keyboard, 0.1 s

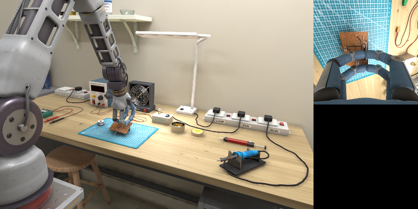R -129 388 941, 13 96 26, 46 -29 84, 0, tips 19 -7 130, 18 5 130, -18 7 129, -18 -6 129. Base. Camera 441, 1 31 95, 100 -3 0

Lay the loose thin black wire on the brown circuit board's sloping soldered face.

> f1
